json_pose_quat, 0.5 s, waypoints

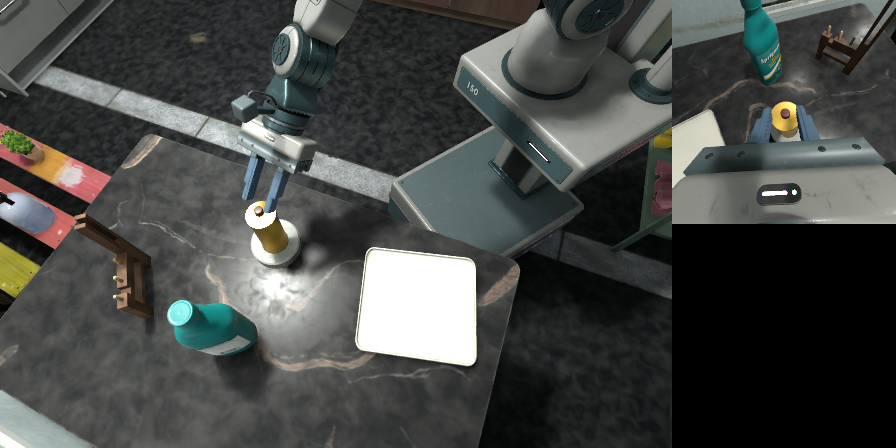R 689 -3 184, 65 31 -70, 44 -90 0, 34. Camera 700 330 700, -16 -40 -90, -86 50 -7
{"arm": {"position": [0.689, -0.003, 0.184], "rotation": [0.087, -0.898, -0.206, -0.380], "gripper": 0.034}}

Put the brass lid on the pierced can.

{"arm": {"position": [0.658, -0.019, 0.250]}}
